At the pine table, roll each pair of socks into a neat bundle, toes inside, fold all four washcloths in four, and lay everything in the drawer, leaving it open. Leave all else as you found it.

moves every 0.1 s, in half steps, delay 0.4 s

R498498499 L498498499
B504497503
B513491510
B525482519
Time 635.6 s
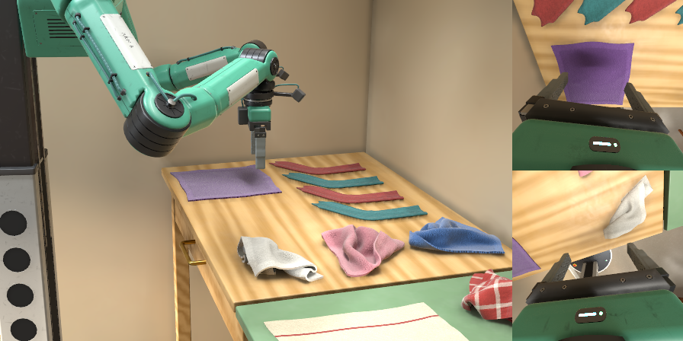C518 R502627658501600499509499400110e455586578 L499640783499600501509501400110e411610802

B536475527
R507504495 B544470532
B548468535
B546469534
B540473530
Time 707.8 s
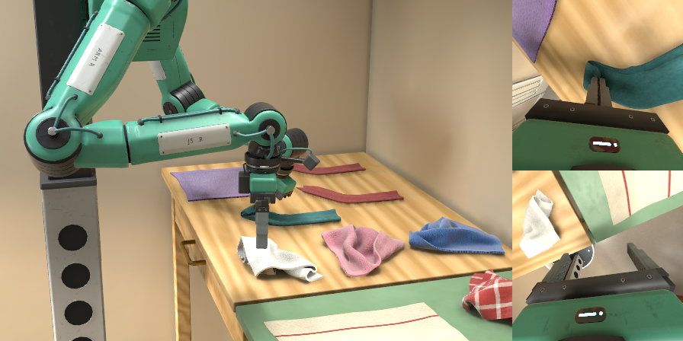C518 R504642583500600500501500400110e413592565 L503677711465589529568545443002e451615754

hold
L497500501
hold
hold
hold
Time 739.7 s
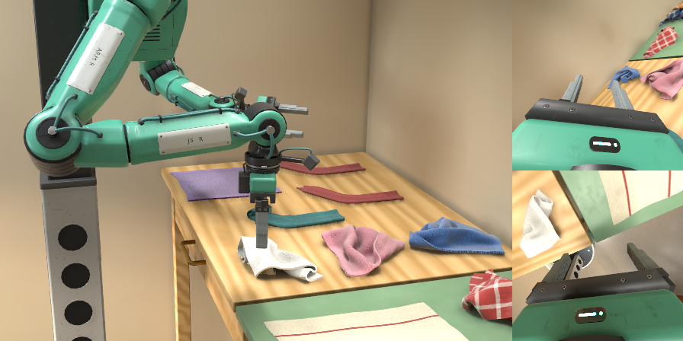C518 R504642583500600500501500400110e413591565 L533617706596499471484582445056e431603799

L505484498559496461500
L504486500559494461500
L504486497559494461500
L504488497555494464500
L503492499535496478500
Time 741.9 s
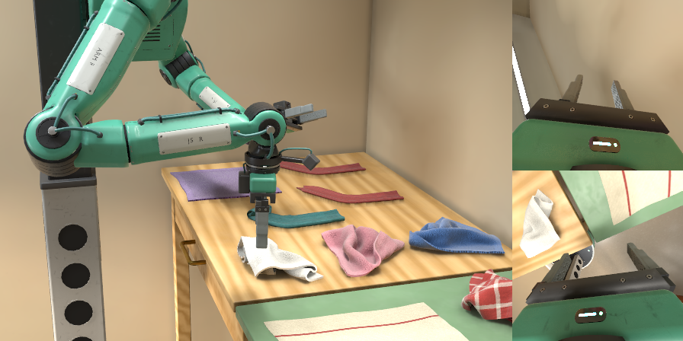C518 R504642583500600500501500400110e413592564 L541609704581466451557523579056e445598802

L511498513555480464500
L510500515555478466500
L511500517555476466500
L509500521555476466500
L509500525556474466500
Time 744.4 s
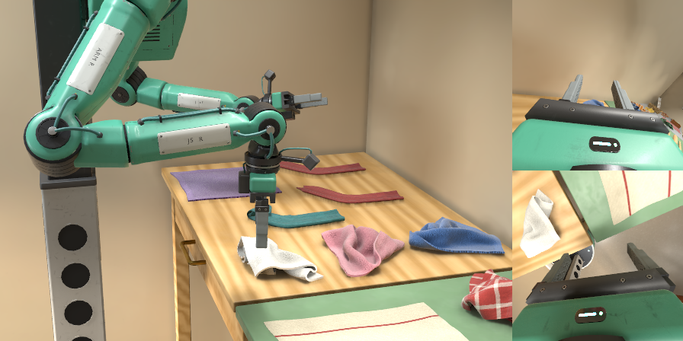C518 R504642583500600500501500400110e413592564 L547611747594482472468467411056e407609788

hold
L497498501
R498498517500494500493
R499500549498486499500
R498502572496480498492
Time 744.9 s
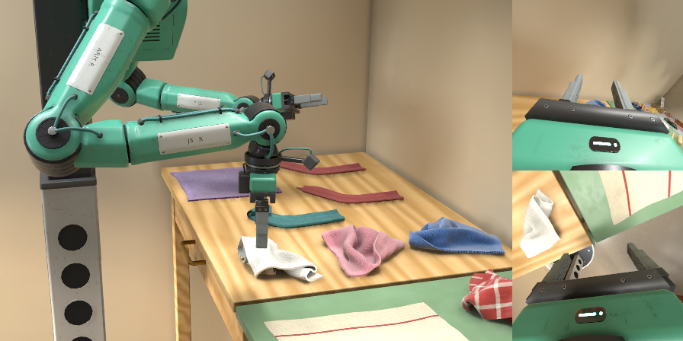C518 R504642583500600500501500400110e413592564 L548611747595482473469467411056e407609787

R496502580496478498500
R498502580498478499493
R499504579498478499500
R497506578498476499493
R497506578498476499500
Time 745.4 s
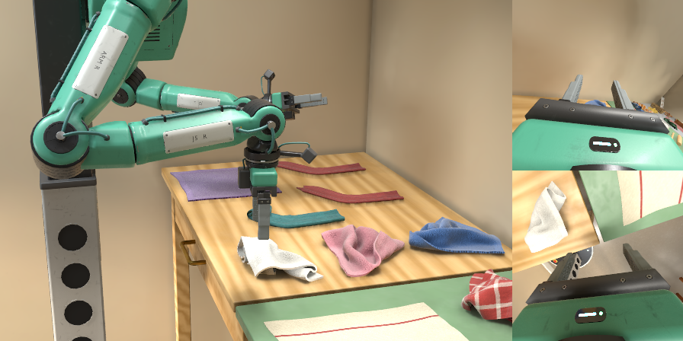C518 R504642596501600498514498401095e416594565 L548611747595482473469467411056e407609787

R497506578498478499492
R497508578498478499500
R497510578498478499493
R497510578498478499500
R497510578498478499493
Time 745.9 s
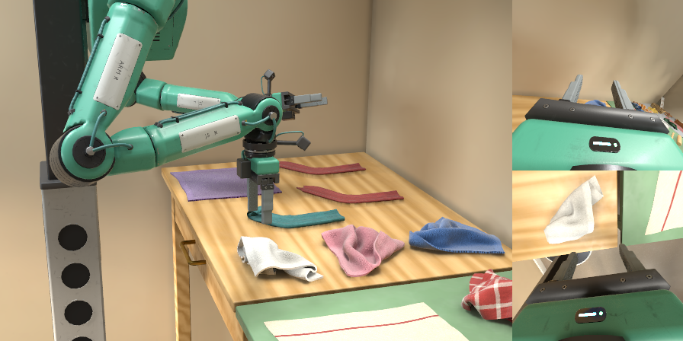C518 R504644617502600496534495406073e425600569 L548611747595482473469467411056e407609787

R497510578498476499500
R497510578498476499492
R497510578500478500500
R498512580500482500497
R497512582498486499500
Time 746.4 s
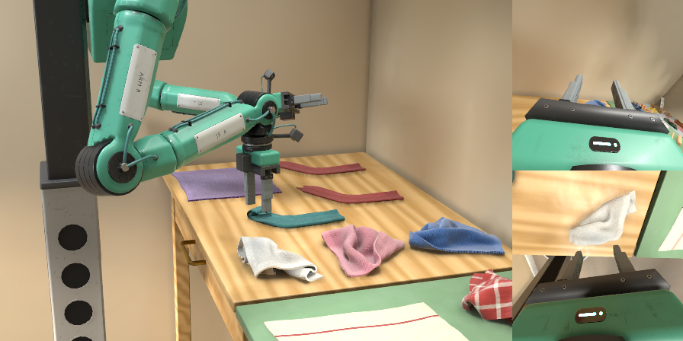C518 R503647639505600494553492416059e435608578 L548611747595482473469467411056e407609787

R497514587496490498497
R496518593499492497500
R495520599499492497500
R494520601499494497500
R496522602499494497495
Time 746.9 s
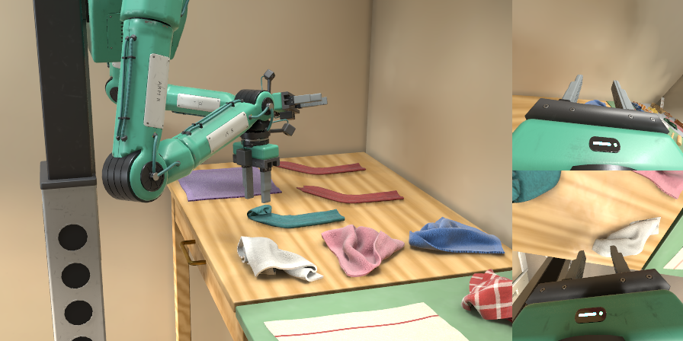C518 R503651661507599492566490425045e444615593 L548611747595482473469467411056e407609787

R497524600499494497500
R495524595499492497500
R496524588499492497500
R497524578499494497495
R498524567499494497500
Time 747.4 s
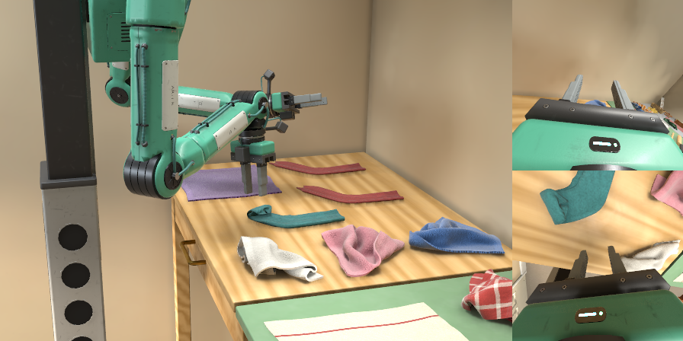C518 R502657689509599491570487430040e450620615 L548611748595482473469467411056e407609787

R499524554499494497497
R500522538499494497500
R499520522499494497500
R501520507
R502518501500498500500
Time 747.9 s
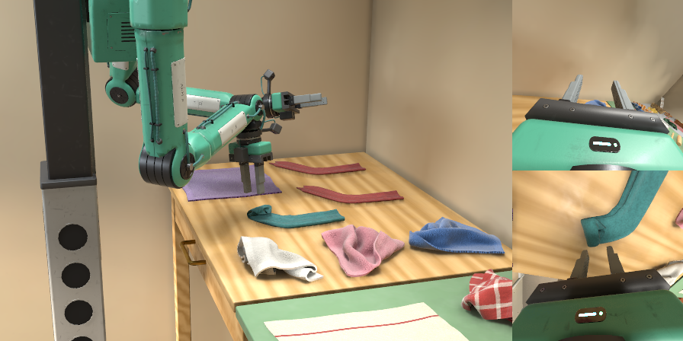C518 R501664709512599489574484435032e454620632 L548611748595482473469467411056e407609787

R502516496
R502516496
R501516494
R501512494
hold
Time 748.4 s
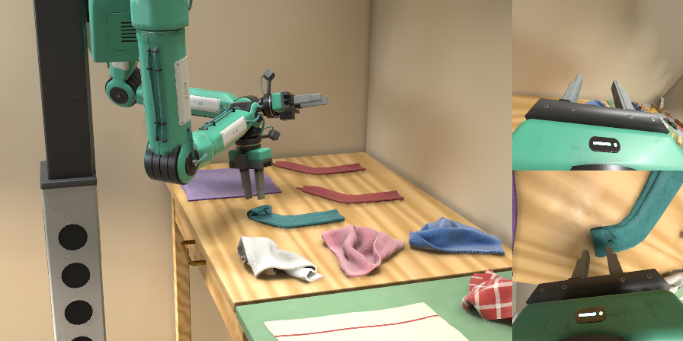C518 R502669712513598488576482437032e455620634 L547611748595482473469467411056e407609787

hold
R499498497
hold
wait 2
R497498496
hold
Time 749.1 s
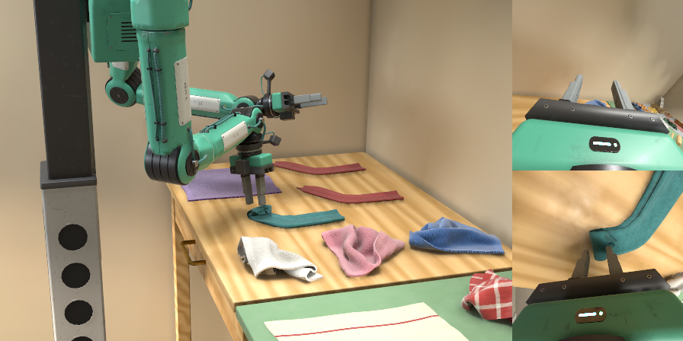C518 R502672712513598489576482437032e455620633 L548611748595482473469467411056e407609787

hold
R499498497
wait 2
R503502499
R508508502
R508510502
R504510500
R501512498
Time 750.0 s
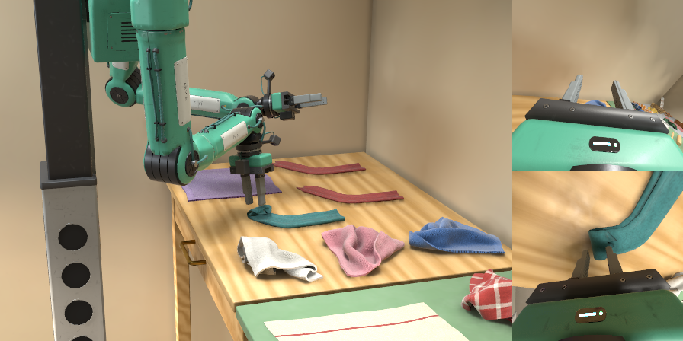C518 R503672712513598489576482437032e455620633 L547611748595482473469467411056e407609787

R498512499
R498514499
R499514497
R500516496
R499516497
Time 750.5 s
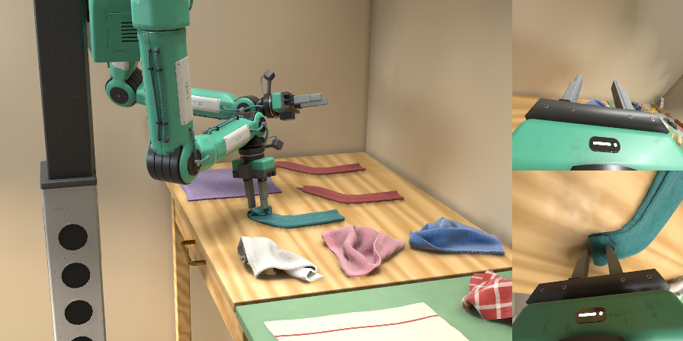C518 R504676712513598489576482437032e456620634 L548611748595482473469467411056e407609787

hold
R497502496
hold
R499502497
hold
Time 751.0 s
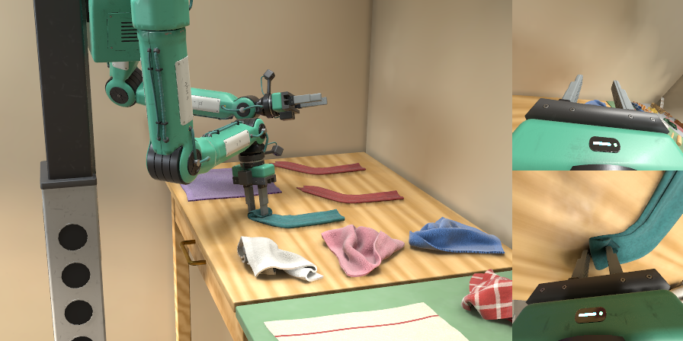C518 R504679712514598489576482437032e456620634 L547611748595482473469467411056e407609787

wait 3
R499504497502500501495
hold
R497502496500500500500
R497502496500500500497
hold
R496504498
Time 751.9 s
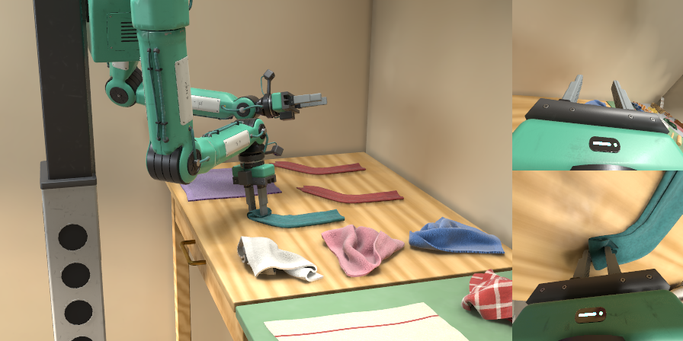C518 R504679712514598489576482437027e456620634 L547611748595482473469467411056e407609787

R496504498501500503495
hold
R496504498500500500494
hold
R495504497502500501494
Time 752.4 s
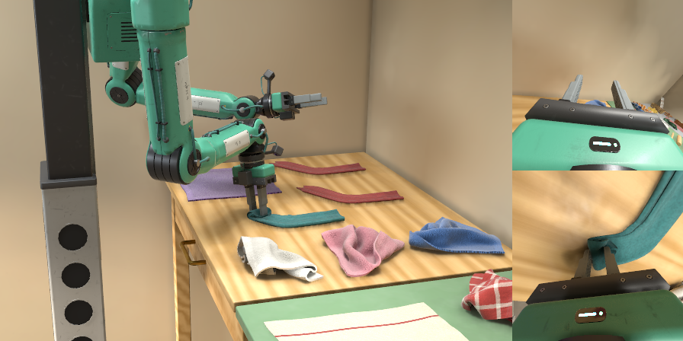C518 R504679712514598489575482437020e456620634 L547611748595482473469467411056e407609787

hold
R497504496501500503497
hold
R496504498500500500497
hold
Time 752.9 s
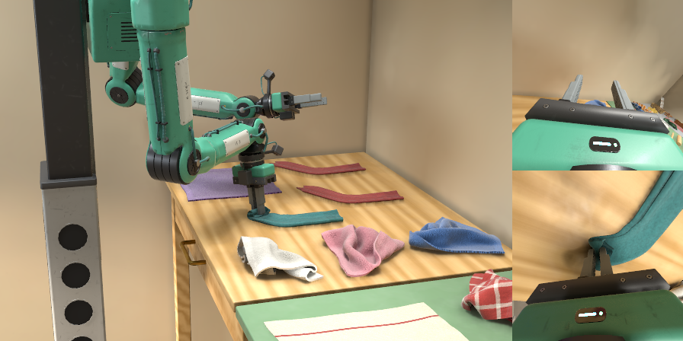C518 R504679712514598489575482437010e456620634 L547611748595482473469467411056e407609787

hold
hold
R495502497
hold
hold
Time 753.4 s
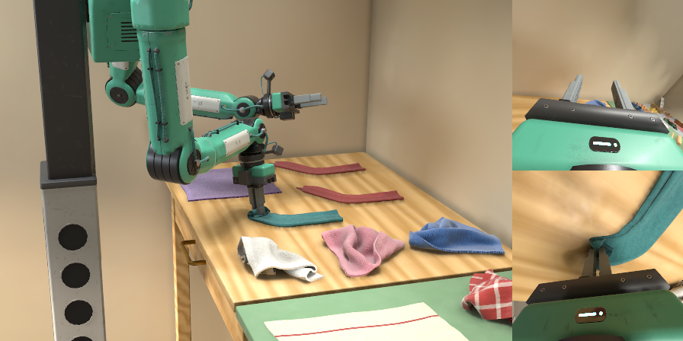C518 R504679712514598489575482437007e456620634 L548611748595482473469467411056e407609787

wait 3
R504476488505498507500
R512450482509498514500
R518440478510498512500
R523440478506496510500
R527442478505494507500
R532444478503492506500
R537446477503490504500
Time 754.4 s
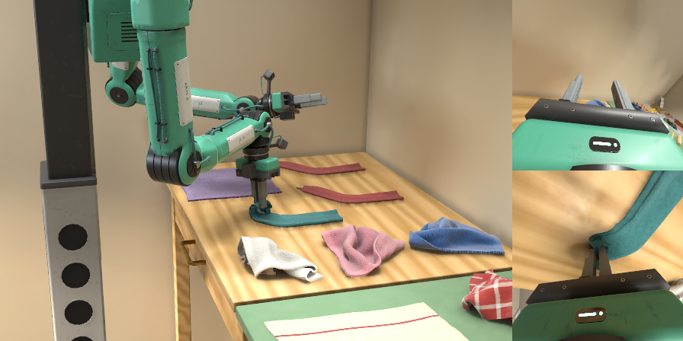C518 R506672710508599493577489437007e457620632 L547611748595482473469467411056e407609787

R542446477503488504500
R543448480504490505500
R543450482503490506500
R543452487502490505500
R540452492503488504500
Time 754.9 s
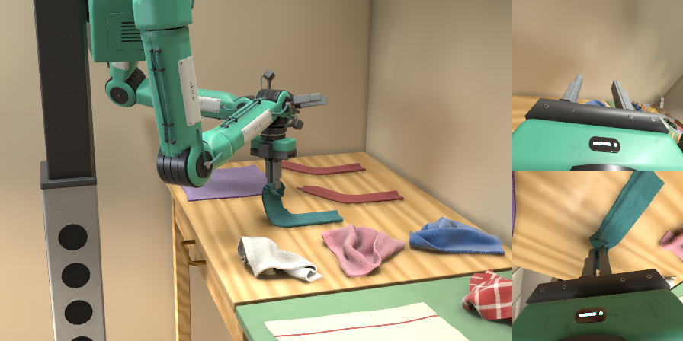C518 R516656704503600497582496444007e465619628 L548611748595482473469467411056e407609787

R538452497504480500500
R538452500503474499500
R538452502502470496500
R538452502502470496500
R539452503502470496500
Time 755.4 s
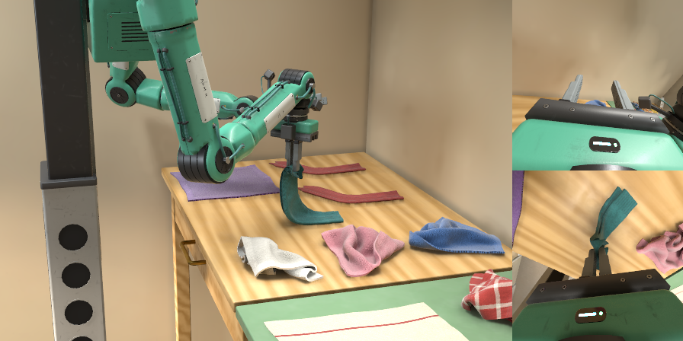C518 R527643701500600500589500454007e476617628 L548611748595482473469467411056e406609787

R539452503502470496500
R538454505502470496500
R538456505502468496500e561472496
R538460505502468496500e560470493
R537462504502470496500e563466488
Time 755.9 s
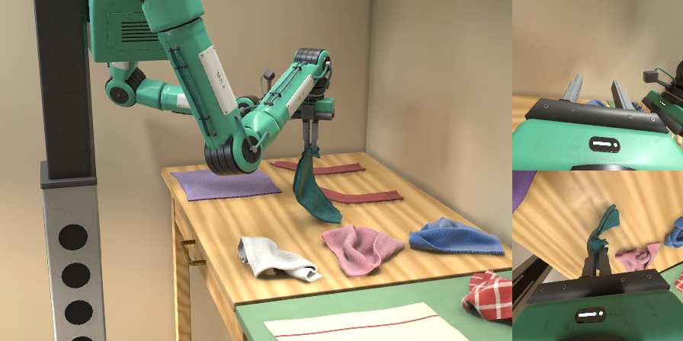C518 R538630703503600502598498480007e491612629 L548611748595482473469467411056e406609787

R533464506502470496500e567460481
R534468504502470496500e568456479
R532472508501470498500e566452483
R529474509498470499500e565448489
R527476512496468500500e562446494
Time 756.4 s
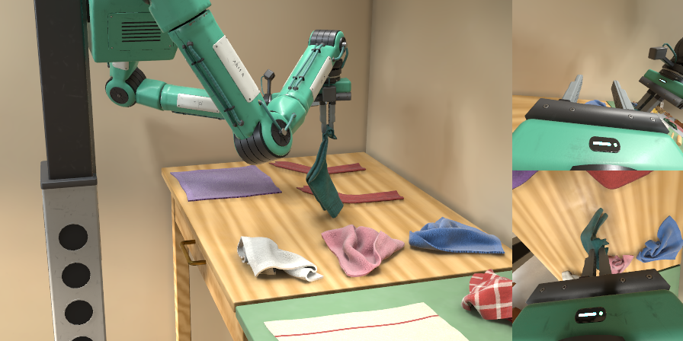C518 R548620705506600504599494509007e507604626 L548611748595482473469467411056e406609787

R527476517497468501500e558444501
R527476521497470501500e554444506
R525478525497470501500e551442511
R522480527496470498500e549442515
R521480529496470498500e544440519
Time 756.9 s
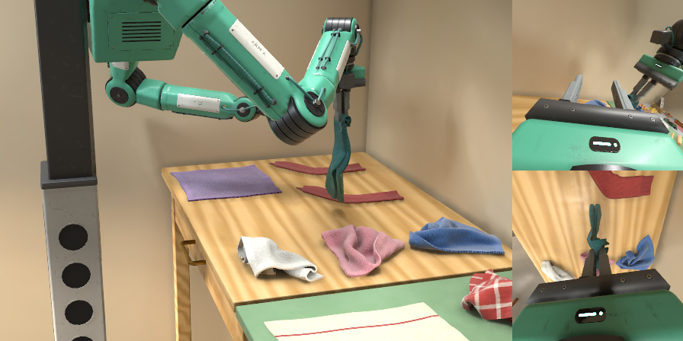C518 R557613709506600503593494537007e524590624 L548611748595482473469467411056e406609787

R520480531497470501500e538442522
R517482532497470501500e527454530
R514484533497468501500
R510486532497468501500
R507486533496470500500
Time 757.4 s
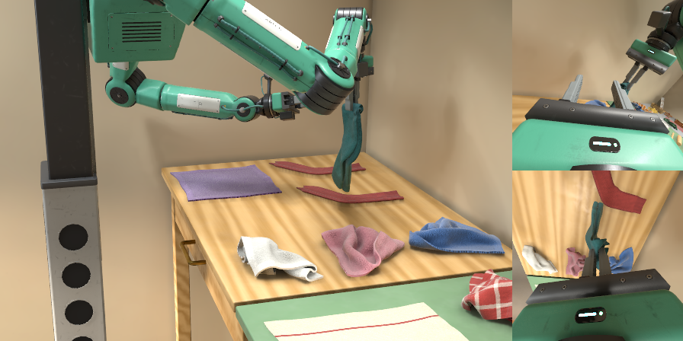C518 R563609716506600501580495560006e535578627 L548611748595482473469467411056e406609787

R505488532496470500500
R502490535493470501500
R498490538490472502500
R496490541490472502500
R496490546490472502500
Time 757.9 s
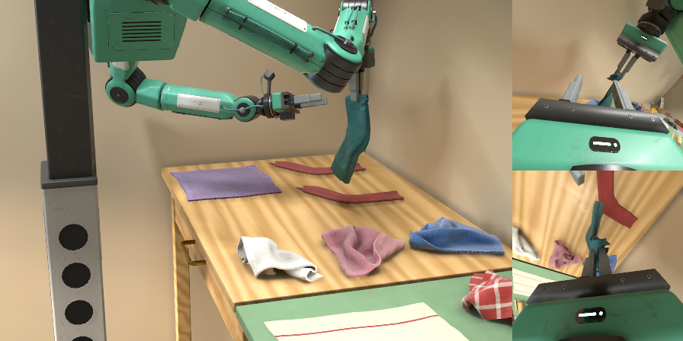C518 R566605725505600498560498580006e539568636 L548611748595482473469467411056e406609787

R492492550487472502500
R489492546489474503500
R492494528495482502500
R496496507
hold
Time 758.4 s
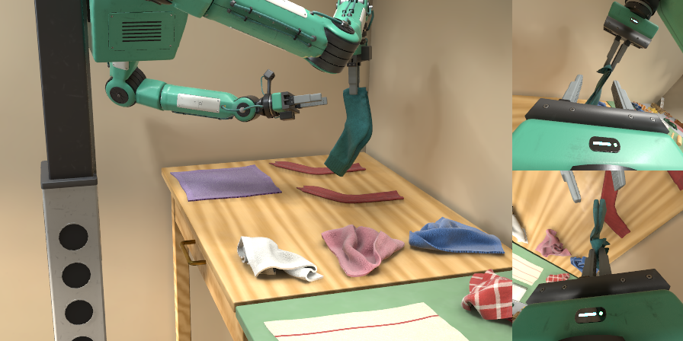C518 R566603738505599488535509593006e539559655 L548611748595482473469467411056e406609787

hold
hold
hold
hold
hold
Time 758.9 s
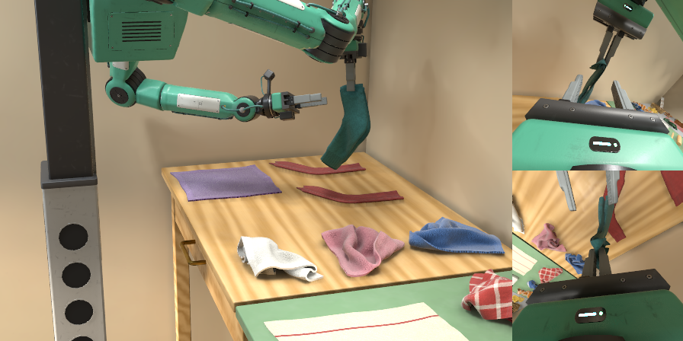C518 R565603742506599486527512596006e538557660 L548611747595482473469467411056e406609787

hold
hold
hold
hold
hold
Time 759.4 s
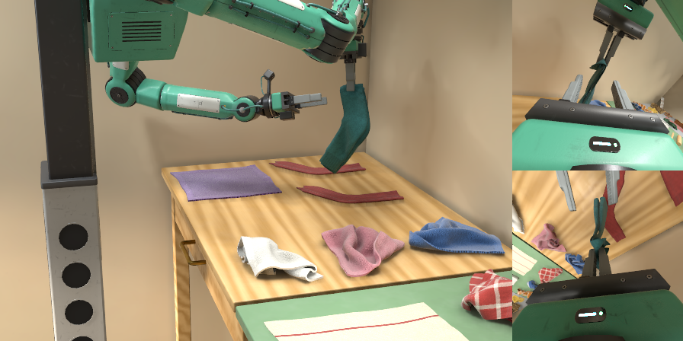C518 R565603743506599486527512596006e538557660 L547611748595482473469467411056e406609787

hold
hold
hold
hold
hold
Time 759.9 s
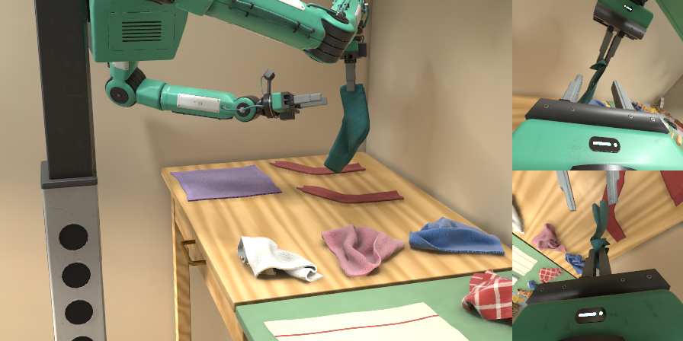C518 R565603742506599486527512595006e538557660 L548611748595482473469467411056e406609787

hold
hold
hold
hold
hold
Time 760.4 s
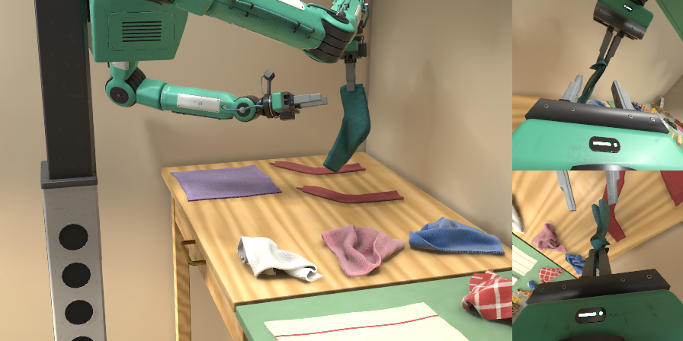C518 R565603742506599486527512596006e538557660 L548611748595482473469467411056e406609787

hold
R488502505
R477504513
R472506515
R473504513
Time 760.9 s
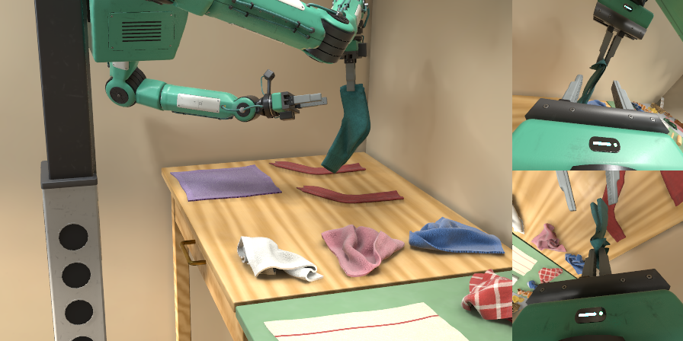C518 R565603742506599486527512596006e538557660 L548611748595482473469467411056e406609787

R473504513
R473504513
R472504510
R472504510
R472504510
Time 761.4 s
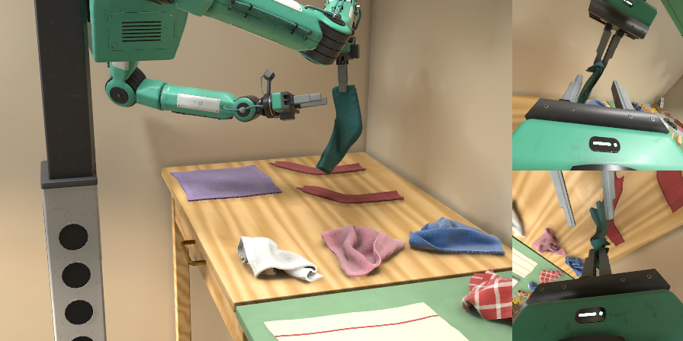C518 R558605747506599486527512595006e536558663 L547611748595482473469467411056e406609787

R472502510e499490511
R471502507e504484509
R471502507e502488510
R469502506
R469502506
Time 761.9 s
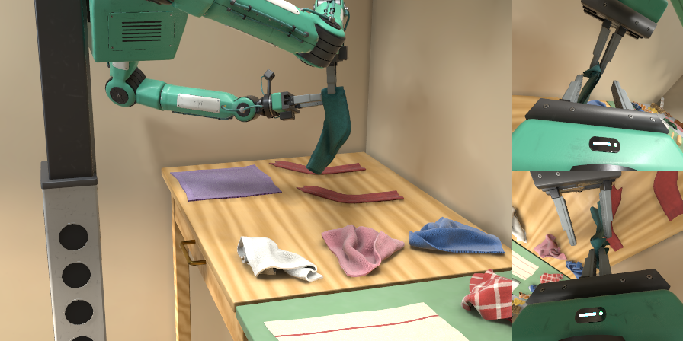C518 R551606750506599486527512595006e534559665 L547611748595482473469467411056e406609787

R469504504e499496511
R471502503e504484509
R484498501e503486506
R494498499500500500500
hold
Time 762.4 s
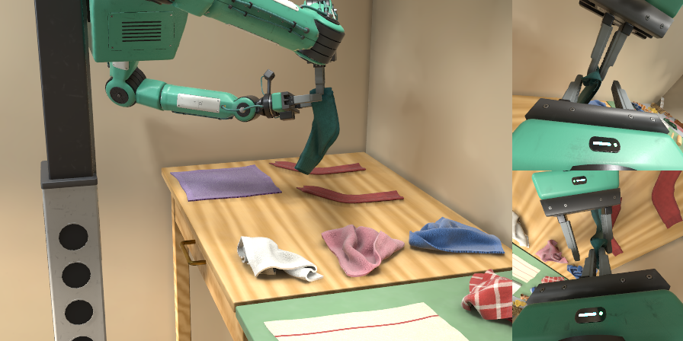C518 R543608753505599486527512596006e534558667 L547611748595482473469467411056e406609787

hold
R498498492 L497498496500500500491
R496496486 L497498496500500500484
R496496486
R496496491
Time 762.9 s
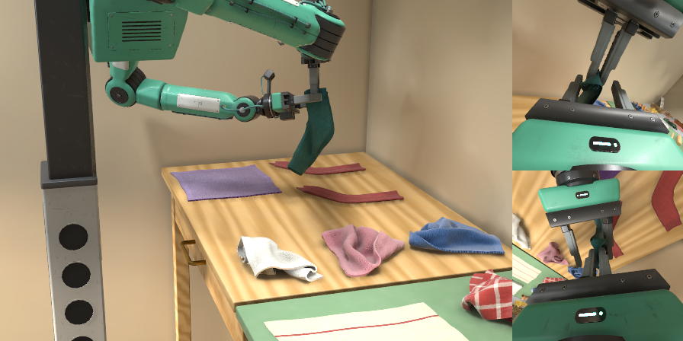C518 R541608753506599486527512595006e534557667 L548611748595482473469467411056e406609787

R497498494
L498498499
hold
L499498497500500500491
hold
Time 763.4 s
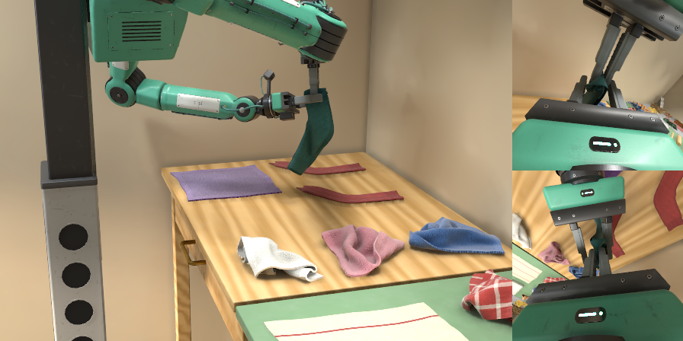C518 R541608751506599486527512595006e535557665 L547611747595482473469467411040e406609787

hold
hold
L496498498500500500490
hold
L500498500
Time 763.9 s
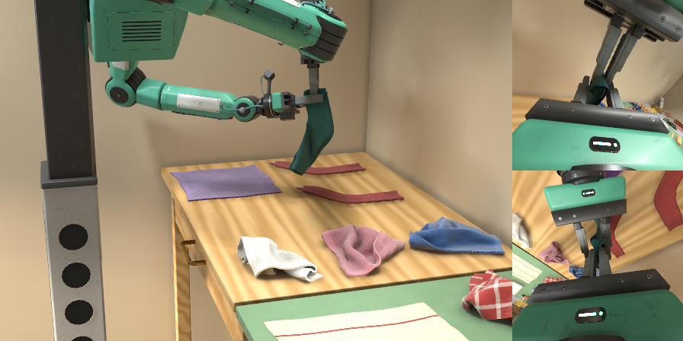C518 R541608751506599486527512595006e535557665 L548611748595482473469467411032e406609787

L500498500
hold
hold
hold
hold
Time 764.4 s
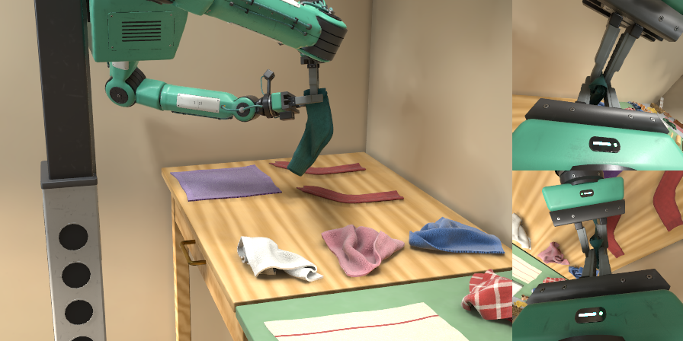C518 R541608751506599487527511596006e535557665 L547611747595482473468467411022e406609787

hold
hold
hold
hold
hold
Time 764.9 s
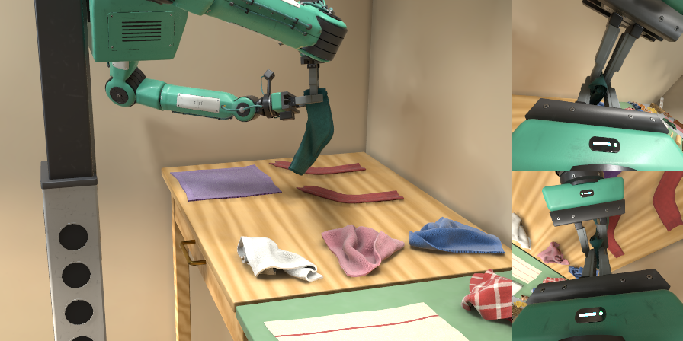C518 R541608751506599487527511596006e535557665 L547611747595482473468467411022e406609787

hold
hold
hold
hold
hold
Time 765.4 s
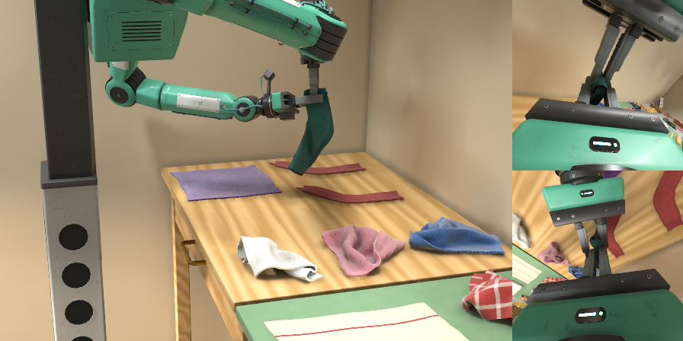C518 R541608751506599487527511596006e535557665 L547611747595482473468467411022e406609787

hold
hold
R497494496
R497492496
R497492496
R499494497 L499498497500500500503
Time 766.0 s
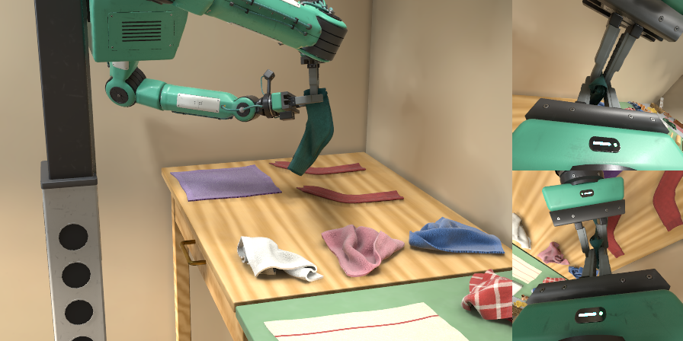C518 R541608751506599487527511596006e535557665 L547611747595482473468467411022e406609787

L497498496
L497498496500500500493
hold
hold
hold
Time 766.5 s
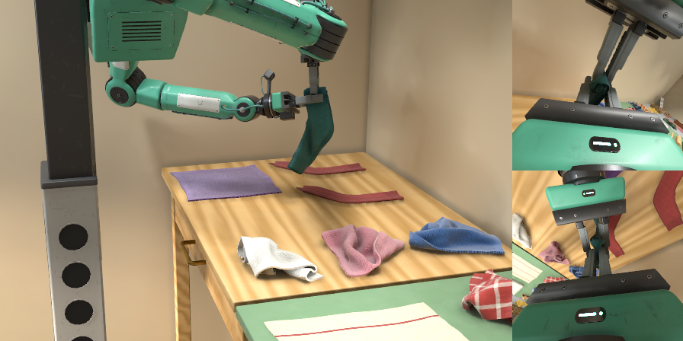C518 R541607751506599486527512595006e535557666 L548611748595482473469467411025e406609787

L499498497501500498494
hold
hold
hold
L497498496502500501496
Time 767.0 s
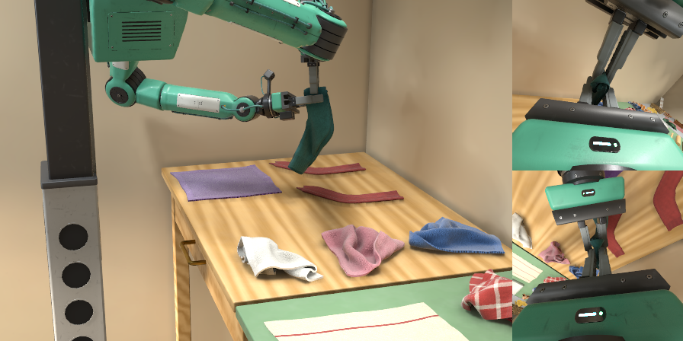C518 R541607751505599486527512595006e535557666 L548611748595482473469467411012e406609787

hold
L497498496500500500500
hold
L499498497500500500497
hold
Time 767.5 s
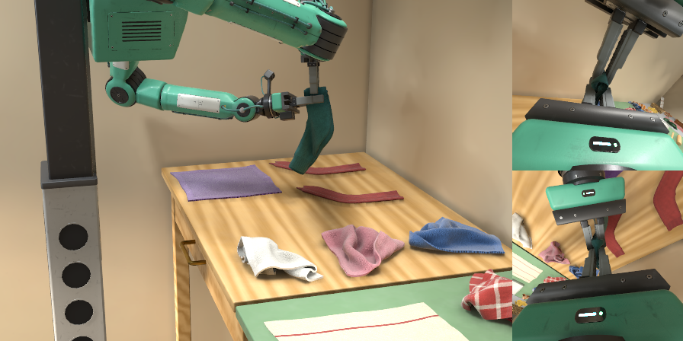C518 R541607751505599486527512595007e535557666 L548611748595482473469467411009e406609787

hold
hold
L496498498500500500497
L496498498500500500504
hold
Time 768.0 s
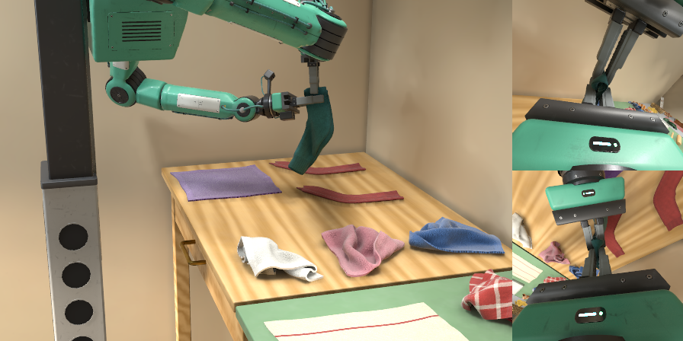C518 R541607751505599486527512595007e535557666 L548611748595482473468467411007e406609787

hold
L499498497
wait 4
L498496495
L499496493
hold
hold
hold
R496498498501500498504
hold
